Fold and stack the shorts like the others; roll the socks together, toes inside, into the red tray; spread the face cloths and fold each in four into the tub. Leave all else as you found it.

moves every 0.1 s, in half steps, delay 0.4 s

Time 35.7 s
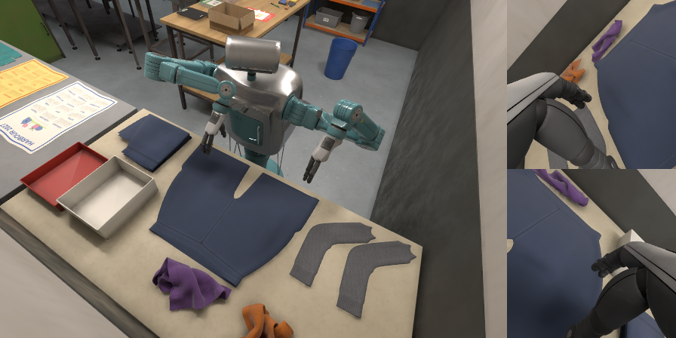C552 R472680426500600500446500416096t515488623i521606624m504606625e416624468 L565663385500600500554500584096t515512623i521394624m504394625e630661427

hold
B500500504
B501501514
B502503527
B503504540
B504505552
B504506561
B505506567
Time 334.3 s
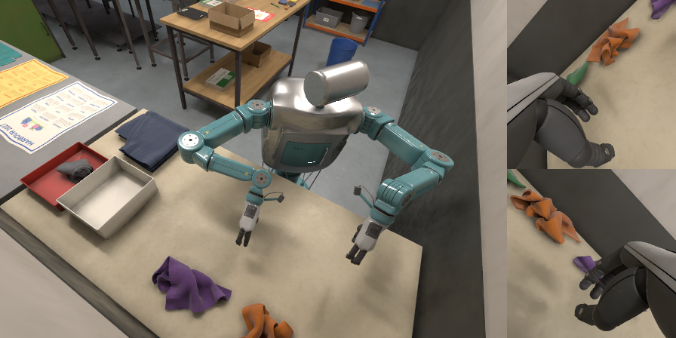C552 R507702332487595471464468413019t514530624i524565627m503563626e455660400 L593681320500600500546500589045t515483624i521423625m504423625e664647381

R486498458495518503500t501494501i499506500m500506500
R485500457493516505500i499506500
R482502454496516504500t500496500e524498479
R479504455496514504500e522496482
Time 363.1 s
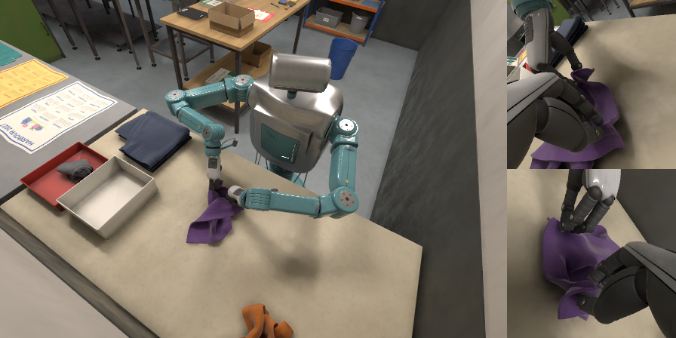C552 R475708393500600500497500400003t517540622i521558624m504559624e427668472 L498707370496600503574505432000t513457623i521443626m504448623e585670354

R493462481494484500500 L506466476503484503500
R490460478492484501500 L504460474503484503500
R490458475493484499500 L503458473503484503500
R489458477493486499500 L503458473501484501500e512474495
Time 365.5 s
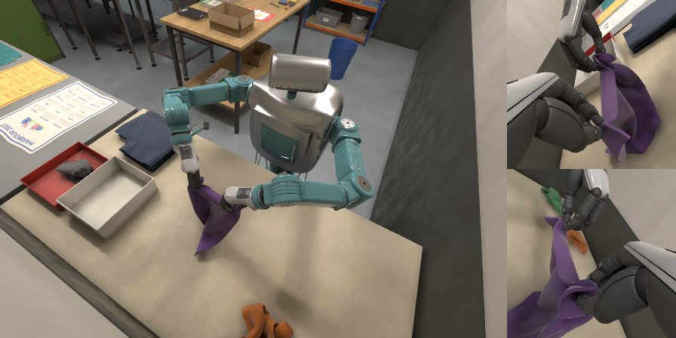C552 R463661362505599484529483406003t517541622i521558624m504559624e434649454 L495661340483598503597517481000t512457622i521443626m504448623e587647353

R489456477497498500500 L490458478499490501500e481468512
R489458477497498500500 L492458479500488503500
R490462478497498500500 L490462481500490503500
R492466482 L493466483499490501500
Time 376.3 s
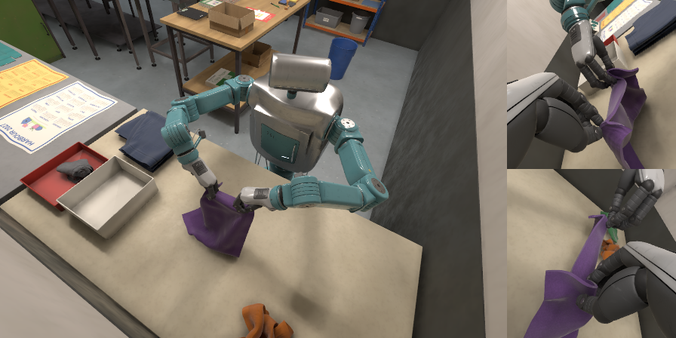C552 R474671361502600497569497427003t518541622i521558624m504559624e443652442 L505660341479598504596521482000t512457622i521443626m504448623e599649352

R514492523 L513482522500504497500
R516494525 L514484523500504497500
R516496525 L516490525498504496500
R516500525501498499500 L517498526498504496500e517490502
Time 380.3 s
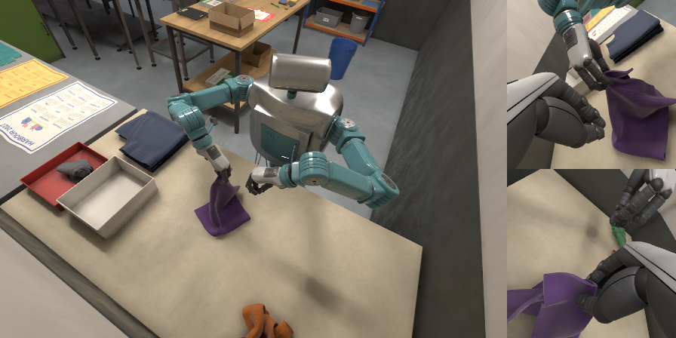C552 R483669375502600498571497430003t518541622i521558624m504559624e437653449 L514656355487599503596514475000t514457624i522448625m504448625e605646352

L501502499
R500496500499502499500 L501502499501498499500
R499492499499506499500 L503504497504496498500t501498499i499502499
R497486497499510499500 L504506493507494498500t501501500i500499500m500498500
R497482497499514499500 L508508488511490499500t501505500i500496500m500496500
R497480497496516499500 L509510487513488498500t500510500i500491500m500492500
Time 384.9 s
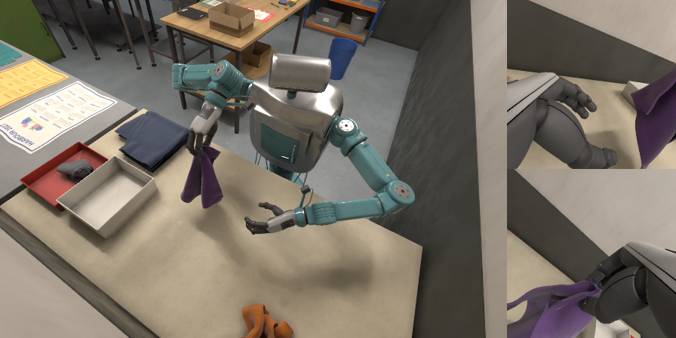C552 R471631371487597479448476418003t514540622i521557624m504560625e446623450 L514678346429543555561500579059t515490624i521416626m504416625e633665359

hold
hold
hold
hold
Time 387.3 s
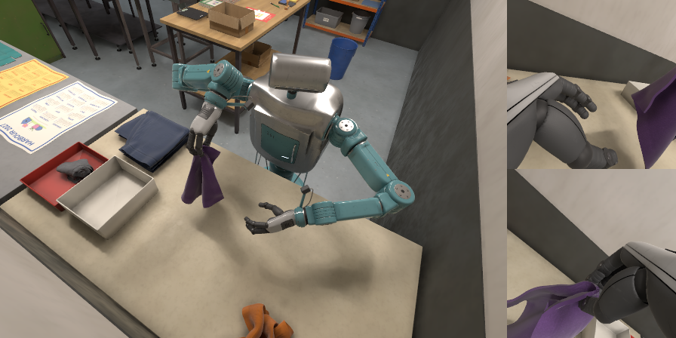C552 R471631371487597479448476418003t514540622i521557624m504560625e446623450 L514678346429543555561500579059t515490624i521416626m504416625e633665359

hold
hold
hold
hold
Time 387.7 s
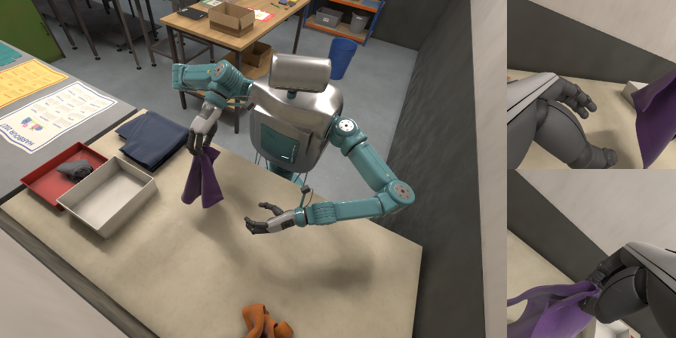C552 R471631371487597479448476418003t514540622i521557624m504560625e446623450 L514678346429543555561500579059t515490624i521416626m504416625e633665359

R500498500500502500500
R501498501500504500500 L497498503500496500500
R503500500500508500500 L493496505500492500500
R503500500499510501500 L490492505501488501500t500499500i500501500m500501500
R504500501499512501500 L486492506501484501500
R504500501500514500500e514486496 L485490508500482500500i500500499m501500500e496482496
R504500501500514500500 L485490511500484500500i500501500m500501500e493488496
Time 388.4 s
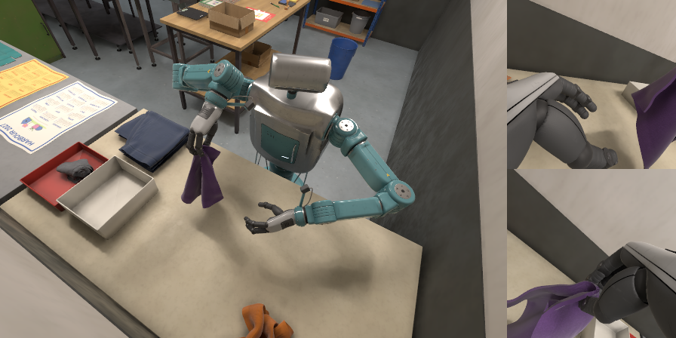C552 R471631371487597480447476419003t514540622i521557624m504560625e446622450 L513678346428543554560500580059t515490624i521416626m504416625e633665359

R504500501500514500500e514482499 L485488511500484503500t500499500e490500496
R504500501500514500500 L484490509500482503500
R503500500500514500500e517480499 L483490507501480501500
R503498500500514500500 L483488507501482501500t500495500i500503500m500501500
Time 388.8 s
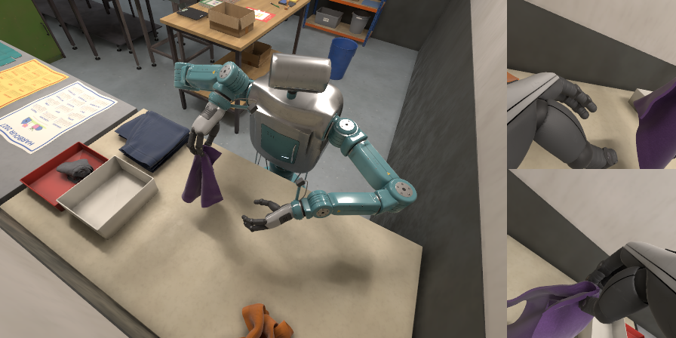C552 R472631371485597481439475424003t514540622i521557624m504560625e448621449 L510676347422542546550500586057t515489624i521417625m504417625e632662359

R506498502500514500500e518480500 L484486509499482501500t500498500i500502500m500502500
R504500501500514500500 L484490509499482501500t500494500i500504500
R503500500500514500500e521480497 L484490509500482503500t499500500i500501500
R504500501500514500500 L484490509501482501500t500501500
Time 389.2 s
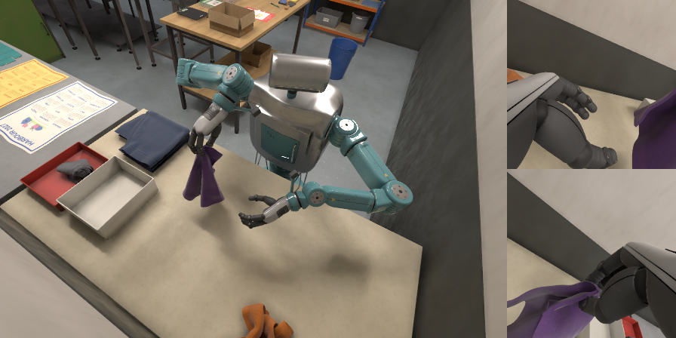C552 R472631371483597482432475431003t514540622i521557624m504560625e451617448 L507674349416541535539500592056t515489624i521418625m504417625e629663358

R503500503500514500500e520482499 L484488509500482500500t500501500m500501500
R504500501500514500500 L482490508500482500500t500501500
R504500501500516500500e523482499 L482490508500482503500
R504500501500516500500 L484490509500482503500t500499500m500501500
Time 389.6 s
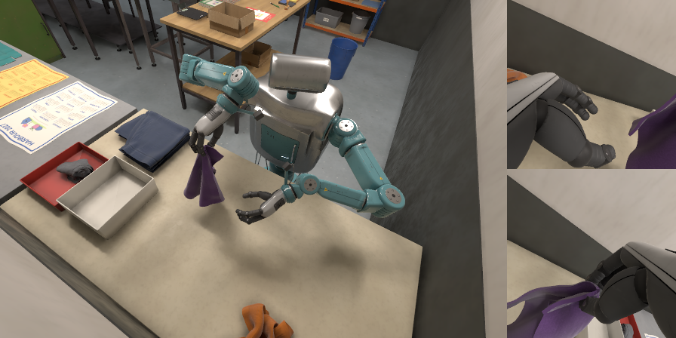C552 R473631372481597484424475439003t513540622i521557624m504560625e456612448 L503671351411540522525500597050t515485624i521421625m504419625e622667355

R504500501501514501500e523484499 L484488509500482500500t500499500
R503500500501514501500 L484490509500484500500t500495500i500503500m500501500
R504498501499514501500e523486499 L484490509500484500500t500499500i500502500m500502500
R504500501499514501500 L484490509500482503500t500495500i500504500e450494496
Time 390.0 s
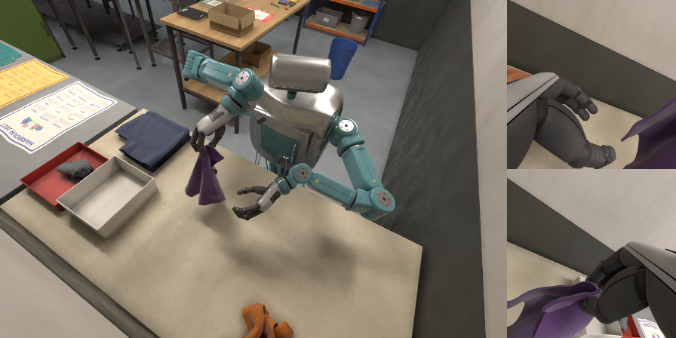C552 R474631372480597486419476447003t513540622i521556624m504560625e459610448 L499669352409539512513500599051t515486624i521420625m504420625e616668354

R503500503500514500500e521488497 L481490510500482503500t500501500i500501500m500501500
R501500501500512500500 L484490509500484500500m500501500
R503500500500510500500 L488492508500486500500i500499500
R503500500500508500500 L490494505500490500500t500501500
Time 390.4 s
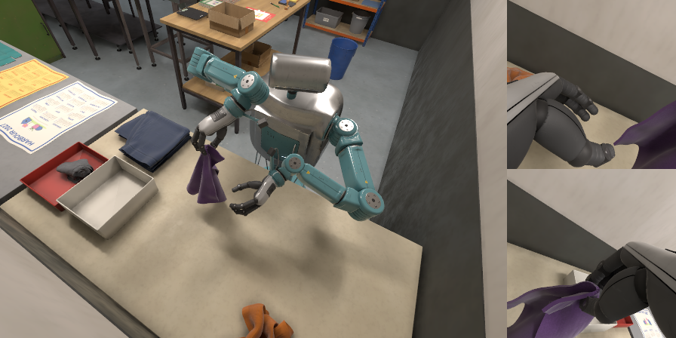C552 R475631372478597489414475456003t513540622i521556624m504560625e464607447 L496667353408539500501500600046t515483624i521422626m504421625e606669352

R500500500500506500500 L495496503500494500500
R500500500
L500500500
hold
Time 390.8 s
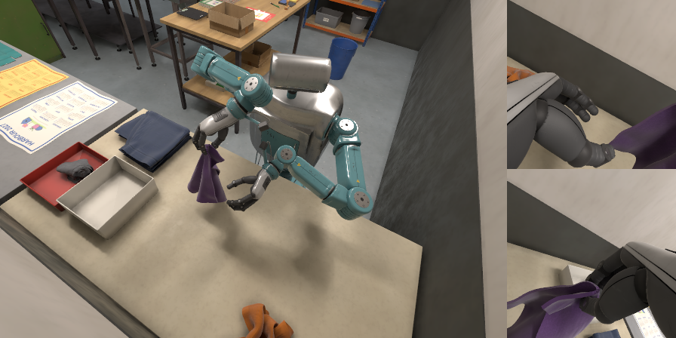C552 R475631372477597491410475463003t513540622i521556624m504560625e468605446 L493665355408538490489500599046t515484624i521423626m504423625e596668352

hold
hold
hold
hold
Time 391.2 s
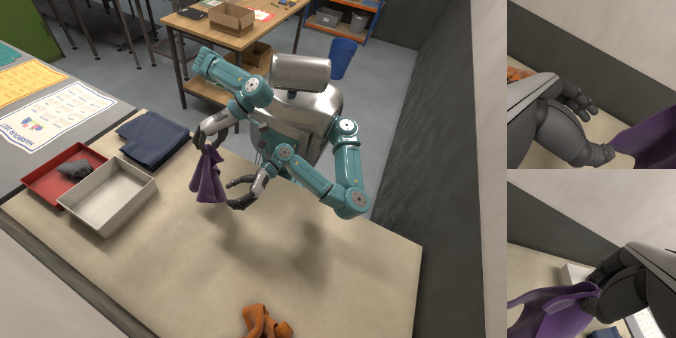C552 R475632372477597491410475465003t513540622i521556624m504560625e469605445 L492664355408538488488500599046t515484624i521423626m504423625e594667352

hold
hold
hold
hold
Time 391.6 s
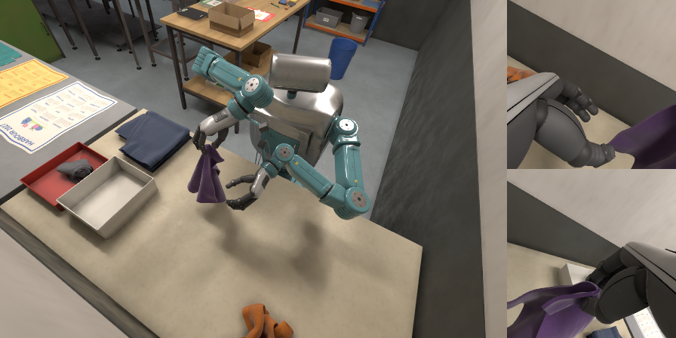C552 R475632372477597491410475465003t513540622i521556624m504560625e469605445 L492664355408538489488500599046t515484624i521423626m504423625e594667352

hold
hold
hold
L497502500
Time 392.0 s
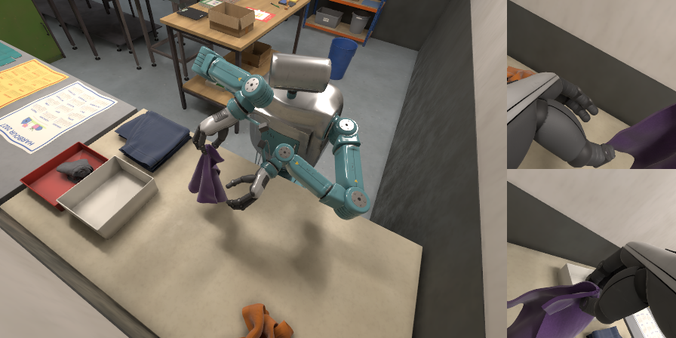C552 R475632372477597491410475465003t513540622i521556624m504560625e469605445 L492664355408538489488500599046t515484624i521423626m504423625e594667352

L493504499t500499500
L487506499500502500500
L483508498i500501500
L479510497500502500500m500501500
L476512497500504500500m500501500
L474514496501504501500t500495500i500503500m500502500
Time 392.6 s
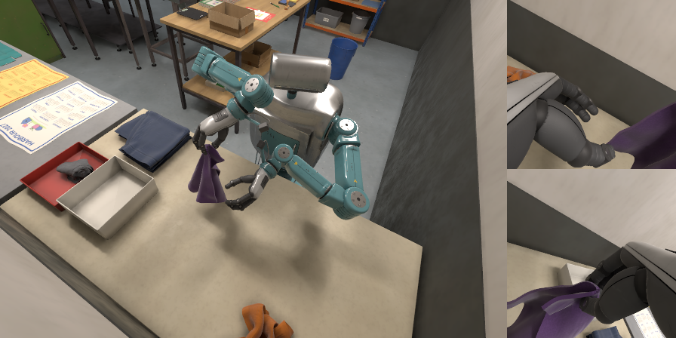C552 R475632372477597491410475465003t513540622i521556624m504560625e469605445 L491665355408538489488500599046t515484624i521423626m504423625e593668352

L476514497501504501500t500498500i500501500
L476512497499504501500t500495500i500503500
L474512496499504501500t500501500i500500499
L474514496500504500500t500501500i500500499e487500502
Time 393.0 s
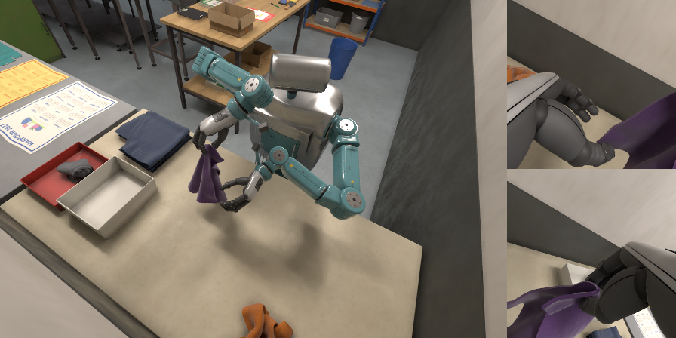C552 R475632372477597491410475465003t513540622i521556624m504560625e469605445 L487667354408538491490500600045t515483624i521424626m504423625e591669353

L477514496t500501500i500499500m500501500
L479510497500504500500
L480510498
L486506498
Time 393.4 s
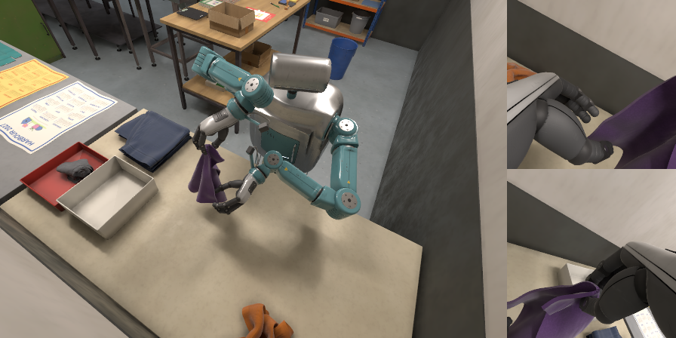C552 R475631372477597491410475465003t513540622i521556624m504560625e469605445 L481670354407537494493500600039t515480625i521426625m504425625e588671354

L493504499
hold
hold
Lt500497500i500503500m500503500
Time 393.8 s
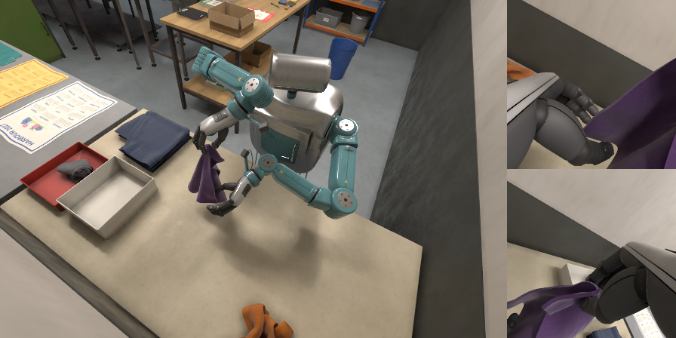C552 R475632372477597491410475465003t513540622i521556624m504560625e469605445 L477672353407537496495500600040t515481625i521425625m504426625e585671354

Li500501500m500501500
Lt500491498i500505499m500503499
Lt500499500i500501500m500501500
L499500499t500493499i500505500m500503500
Lt500502501i500500501m500501501
Lt500496500i500503500m500501500
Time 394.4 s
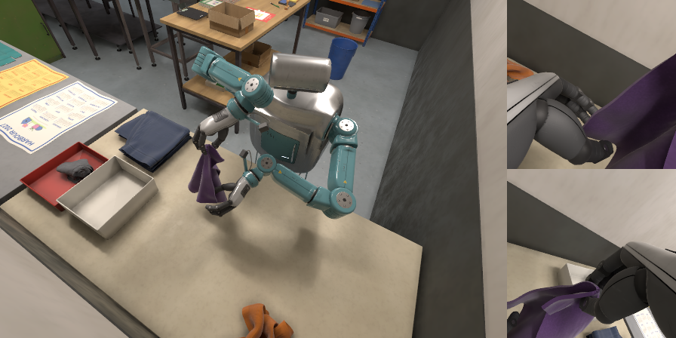C552 R475632372477597491410475465003t513540622i521556624m504560625e469605445 L476672353407537496495500600035t515477624i521427625m504428625e584672354

Lt500500501i500502500m500502500
Lt500498500m500501500
Lt500493498i500506499m500504499
Lt500498500i500501500m500501500
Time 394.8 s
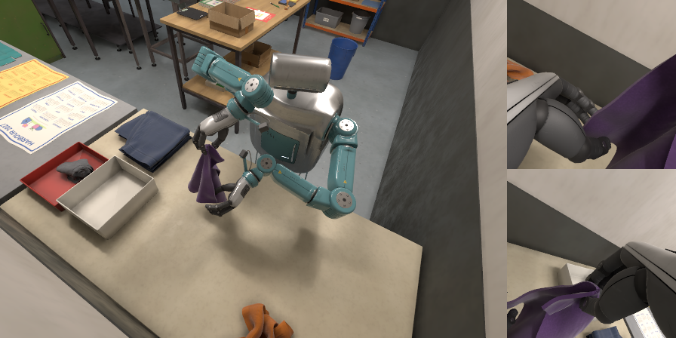C552 R475632372477597491410475465003t513540622i521556624m504560625e469605445 L476672353407537496495500600028t515473624i521431625m504430625e584672355

Lt500499500i500502500m500502500
Lt500502500i500499500m500499500
Lt500495499i500504499m500502500
Lt500499500i500502500m500504500
Lt500495499i500503499m500502499
Lt501489497i500507498m500504499
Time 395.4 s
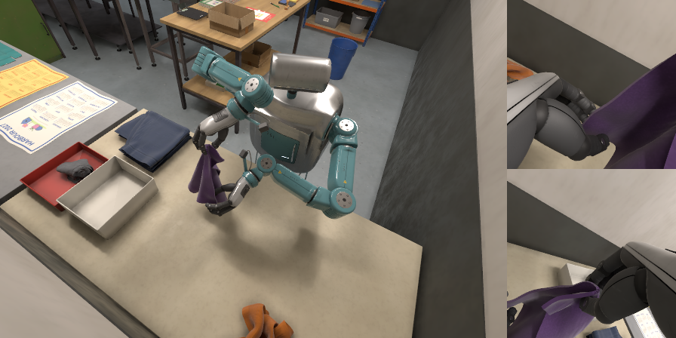C552 R475632372477597491410475465003t513540622i521556624m504560625e469605445 L476672353407537496495500600022t515470624i521434625m504432625e584672355

Lt500499501i500502501m500503501
Lm500503501
Lt499505502i500499502m500503501
Lt500495499i500503499m500502499
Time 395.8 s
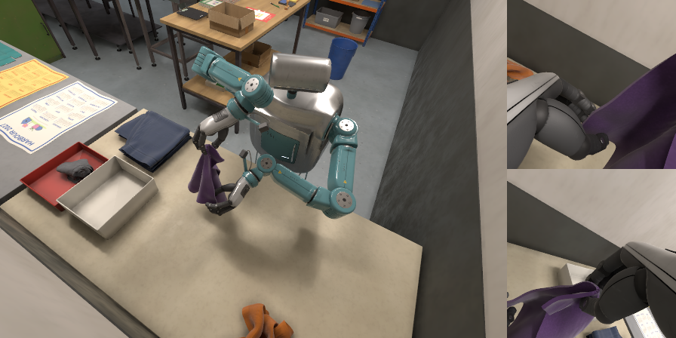C552 R475632372477597491410475465003t513540622i521556624m504560625e469605445 L476672353407537496495500600018t515468624i521437625m504435625e584672355

Lt501488496i500508497m500504498
Lt502482494i499511496m500506498
Lt502485494i499510496m500505498
hold
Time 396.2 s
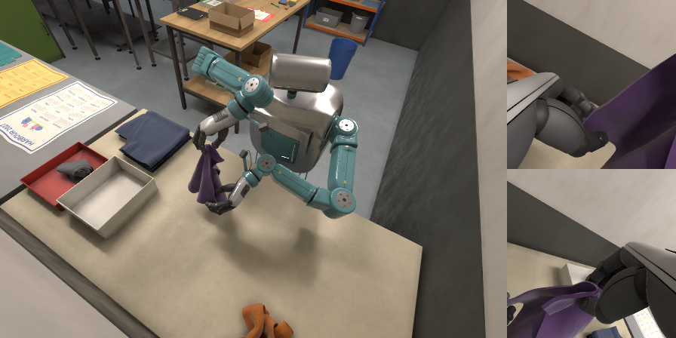C552 R475632372477597491410475465003t513540622i521556624m504560625e469605445 L476672353407537496495500600013t515467624i521439626m504438625e584672355

hold
hold
Li500509497m500503499
hold
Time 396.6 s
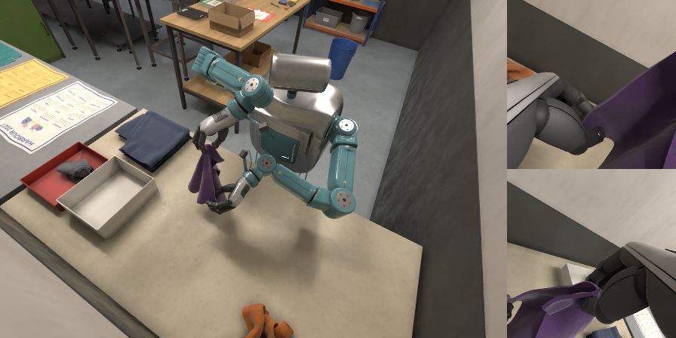C552 R475632372477597491410475465003t513540622i521556624m504560625e469605445 L476672353407537496495500600001t516459622i520444624m504443624e584672355

hold
Lt501487495
hold
hold
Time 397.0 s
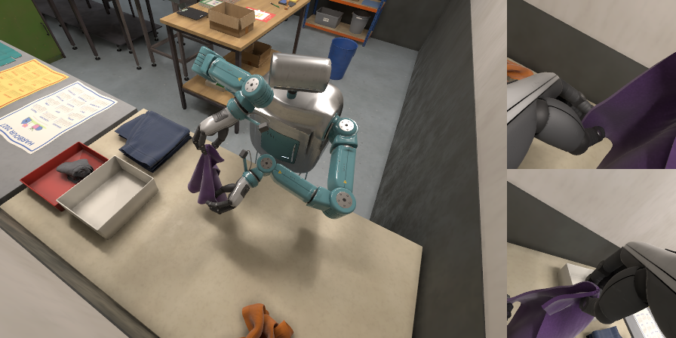C552 R475632372477597491410475465003t513540622i521556624m504560625e469605445 L476672353407537496495500600001t516459622i520443624m504443623e584672355

Li500510497m500503499
hold
Lt501486495
Lm500503499
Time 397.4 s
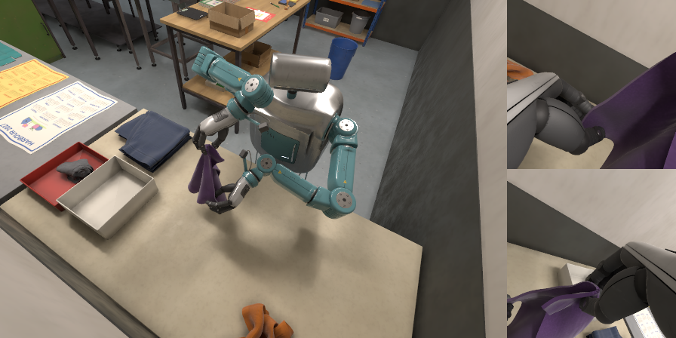C552 R475632372477597491410475465003t513540622i521556624m504560625e469605445 L476672353407537496495500600001t516459622i521444624m504443623e584672355

hold
Lt501485494i499510496m500504499
hold
L500500500500502500500
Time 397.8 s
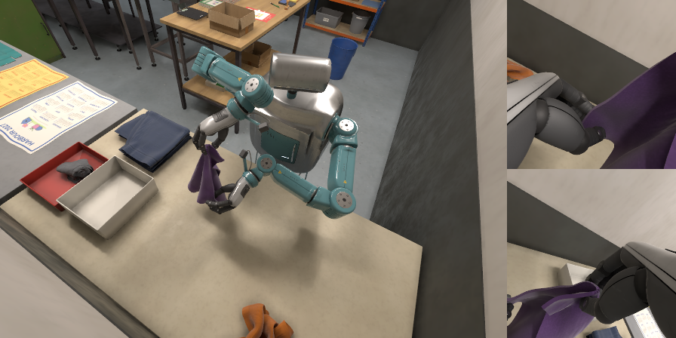C552 R475632372477597491410475465003t513540622i521556624m504560625e469605445 L476672353407537496495500600001t516460623i522444625m504444624e584672355

R499500499500496500500 L503498497499504499500i499511496
R496500499501492501500 L507494493497504495500
R491500498501486501500 L511488488492506491500
R488498495503480500500 L515484484489510488500t501484494
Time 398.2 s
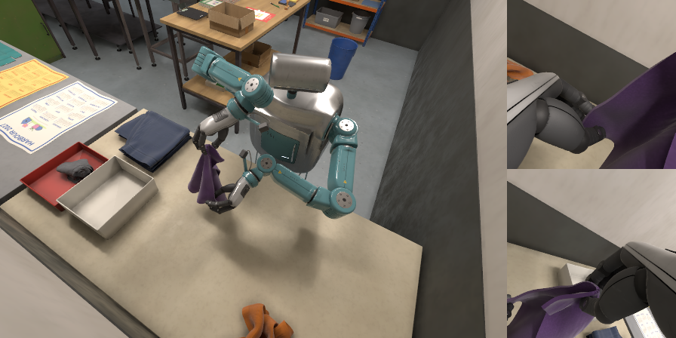C552 R475632372477597491410475465003t513540622i521556624m504560625e469605445 L476672353407537496495500600000t516459623i522444625m504444624e584672355

R487500494504476501500 L516480479489512485500
R484500494503474503500 L516478476488514484500m501504499
R483500493503472503500 L516476476486514482500e528458493
R481500491503472503500 L514476478486514482500i498512495m501505498
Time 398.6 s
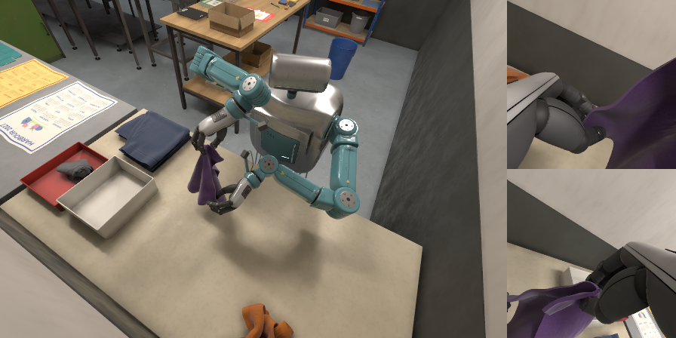C552 R474631372477597490413475458003t513540622i521556624m504560625e467606446 L478671351409542498500504600000t516460623i522444625m504444624e587670354

R482500490503472503500e474506517 L513478477489514482500
R482500490503472503500e476506518 L513478477489514482500
R482500490503472503500 L511476478486514482500
R482502490503474503500 L510476480486514482500
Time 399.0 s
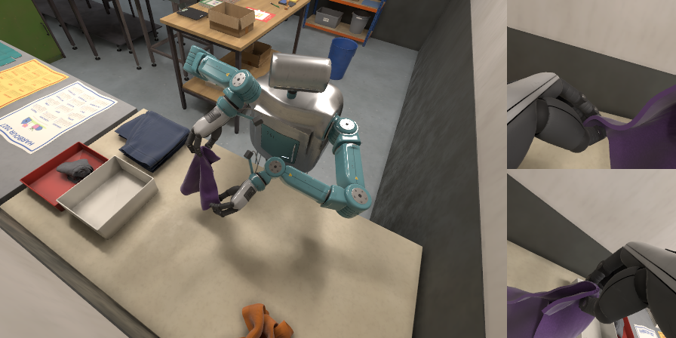C552 R471631370477597488423475441003t514540622i521556624m504560625e461607449 L481667347415552502510513599000t516459623i522444625m504445624e592663352

R484502488504474504500 L509478478486510485500
R484502488506472505500 L507482483487508488500
R484504488506472505500 L507482483485508490500
R484506488503474505500 L506480481485508490500
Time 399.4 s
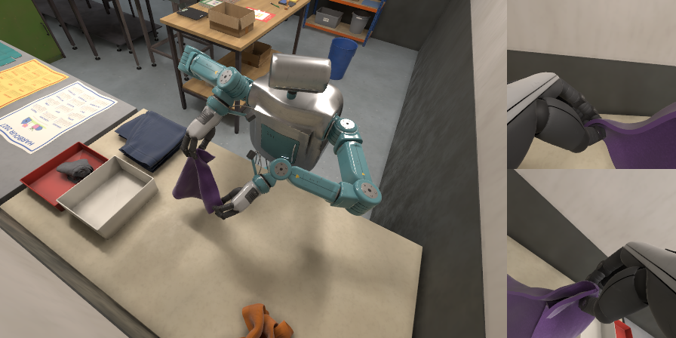C552 R467632368478597486438475426003t514541622i521556624m504560625e455609453 L484662342423563505523520595000t516459623i520444625m505445624e597655351

R482508487503474505500 L506480481488508489500
R484508485505474507500 L506480481488508489500e504472504
R484510485506474505500 L506480481485506490500
R484510485505472507500 L506480481485506490500
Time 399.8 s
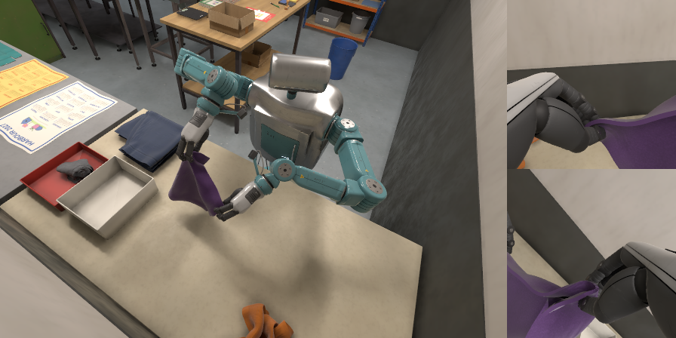C552 R463632365477596486455477414003t515541623i521557624m504560625e451612454 L486658338429571503531527591000t516459623i520444625m505445624e598651351

R484512485503472505500 L503482484485508490500
R484510485503474505500 L500482484485508490500
R484510485506474505500 L501482487485508490500
R484510485505472507500 L498484487487506488500
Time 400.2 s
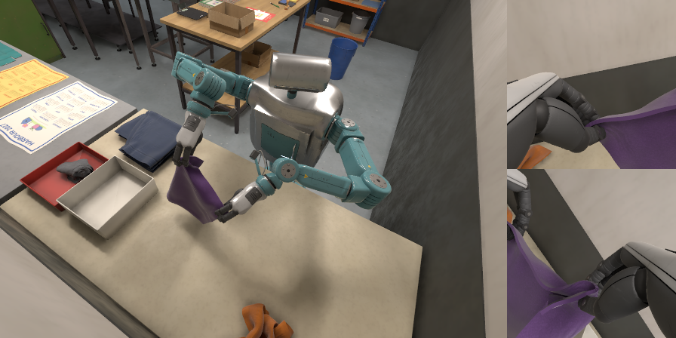C552 R460634362476596484473478406003t515541623i521557624m504560625e447616455 L487654334435576499538533586000t516459623i520444625m505445624e599645352

R485510484505474507500 L495486488488506489500
R484510485502474507500 L492484491488506492500
R485512484502474510500 L495484490487506494500
R482510484501474511500 L492486491488504495500
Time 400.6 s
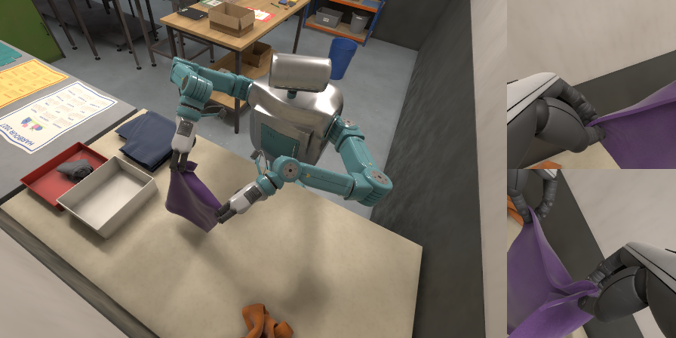C552 R456637359475595483494481402003t516541623i521557624m504560625e444620455 L488651331441581495546539580000t516459623i520444625m505445624e598642353

R483512483499474510500e497514492 L492486491490504496500
R483512483499474510500e497514495 L492486491490504496500
R483512483501474511500e501512490 L492486491488502495500
R485510484501474511500 L492486491488502495500
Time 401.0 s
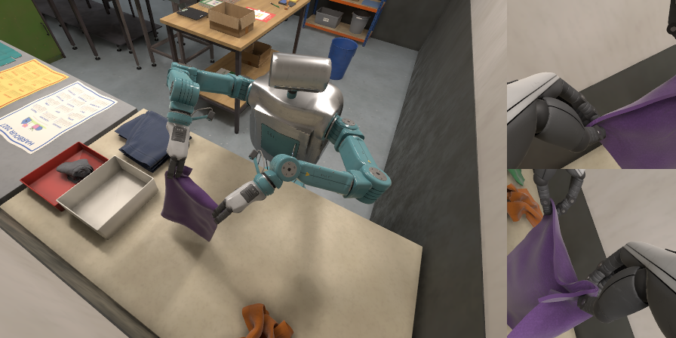C552 R453639356473594480514483402003t516541623i521557624m504560625e443624453 L486648328446584490552543574000t516459623i520444625m505445624e596639353

R485514484501474511500 L492492491491504495500
R485514484501474508500 L492490488491504495500
R486512485501478508500 L495490490490502496500
R488508489501482508500i499489496 L495492493491502498500
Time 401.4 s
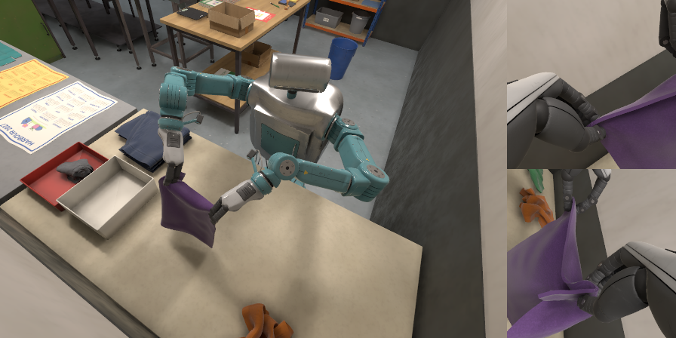C552 R449641352470592474534485407003t516541623i521557624m504560625e443627451 L485645326448584484555547570000t516459623i520444625m505445624e594637354

R493506493500488506500 L496496496494502498500
R496504496500492503500
hold
hold
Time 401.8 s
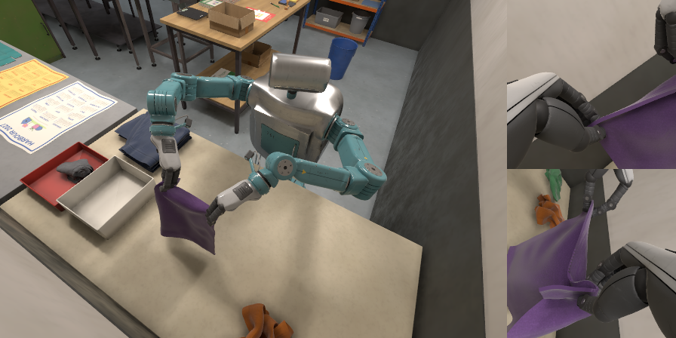C552 R446644348469590469550488414002t517541623i521558625m504559625e443630448 L483643324451585480558549565000t516459623i520444625m505445624e592636355

R500500500
L501500499
hold
hold
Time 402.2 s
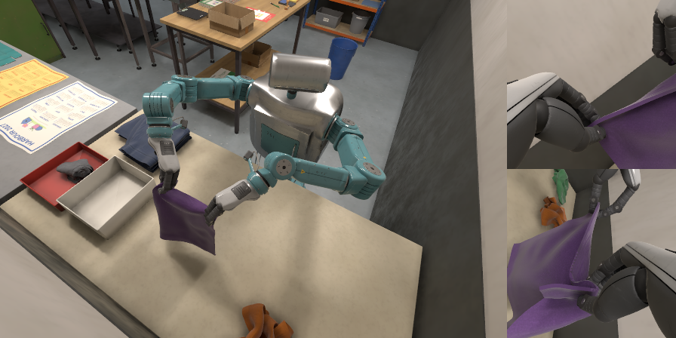C552 R445644347469590468555489417002t517541623i520558625m504559625e444631447 L483643323451585478559550564000t516459623i520444625m505445624e591636355

hold
hold
hold
hold
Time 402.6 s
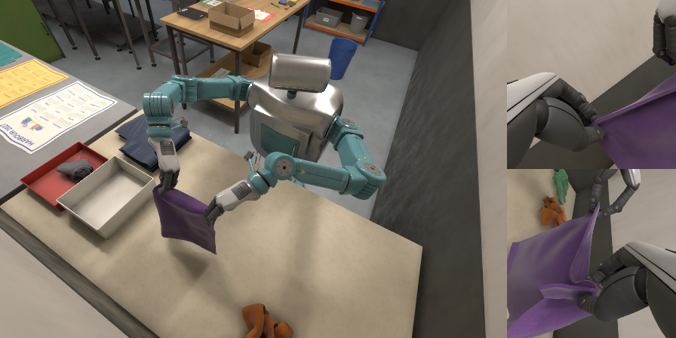C552 R445644347469589468554489417002t517541623i520558625m504559625e444631447 L483643323451585478559550564000t516459623i520444625m505445624e591636355

hold
hold
hold
hold
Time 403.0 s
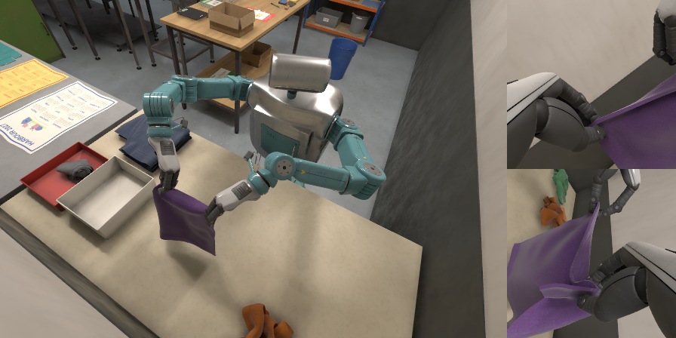C552 R445644347469589468554489417002t517541623i520558625m504559625e444631447 L483643323451585478559550564000t516459623i520444625m505445624e591636355

hold
hold
R500502500 L500502500
R500506500
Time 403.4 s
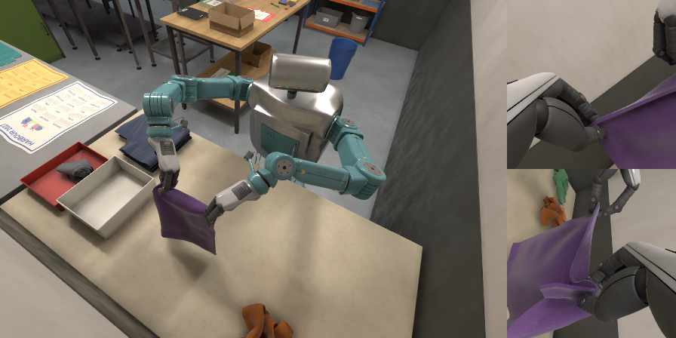C552 R445644347469589468554489417002t517541623i520558625m504559625e444631447 L483643323451585478559550564000t516459623i520444625m505445624e591636355

R500514500 L500506500
R501520501 L501510501
R503524500 L501514501
R503528500 L501514501
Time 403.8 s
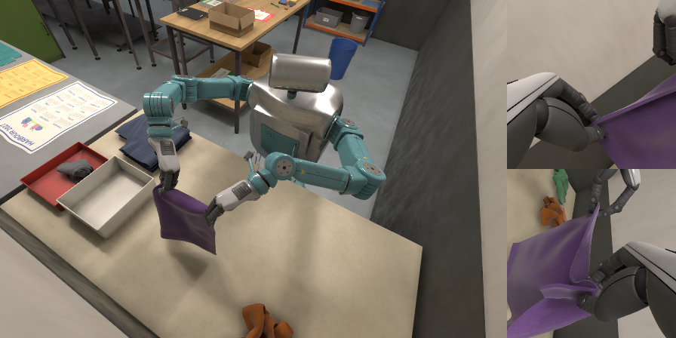C552 R445645347469589468554489417002t517541623i520558625m504559625e444631447 L483643323451585478559550564000t516459623i520444625m505445624e591636355

R506530500 L502516504
R507530501 L503518505
R510528504 L505522507e510504498
R513528506 L508522509
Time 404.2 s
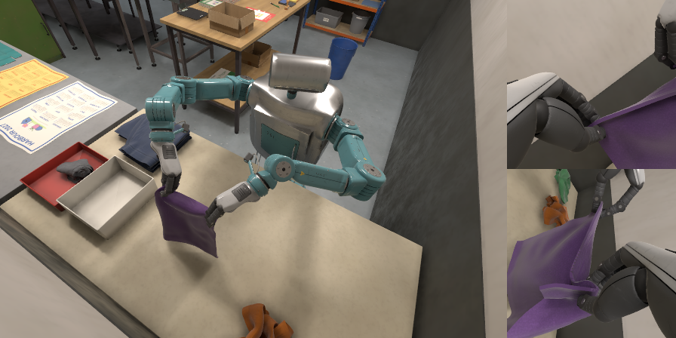C552 R446650347469589468554489417002t517541623i520558625m504559625e442634447 L483646323451585478559550564000t516459623i520444625m505445624e592637354

R518522513501498501500 L514518515500500497500
R522516517e490498515 L520518520501498496500
R524512521503496500500e490496518 L523514523
R527510524 L524512524500500497500
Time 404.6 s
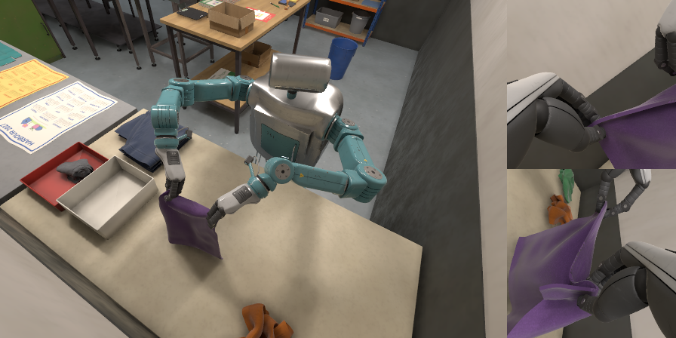C552 R448655348469589468554489417002t517541623i520558625m504559625e440636449 L484649324451585478559550564000t516459623i520444625m505445624e593639354

R526510525 L523512526500500497500
R526510525501498499500 L526514525501498496500
R524512527503496500500 L524516527
R526514525 L524518527501500496500
